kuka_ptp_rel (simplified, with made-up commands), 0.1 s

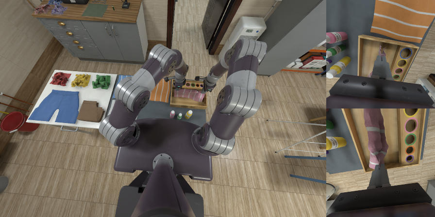R joints 11 40 27 91 0 22 79, 453 -266 974, 0 0 -100, 100 1 0, 3. L joints -32 51 20 75 -1 34 -57, 458 -62 975, 1 0 -100, 100 0 1, 2. Torso joints 861. Base. Camera 0 3 1710, 36 4 -93, 9 -100 0

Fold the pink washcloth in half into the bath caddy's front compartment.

R: PTP_REL {A1 0.27, A2 -1.92, A3 -0.05, A4 1.45, A5 0.00, A6 0.53, A7 -0.27}
R: GRIP(1.8)
L: PTP_REL {A1 -0.27, A2 -1.72, A3 0.11, A4 1.29, A5 0.01, A6 0.33, A7 0.26}
L: GRIP(1.1)
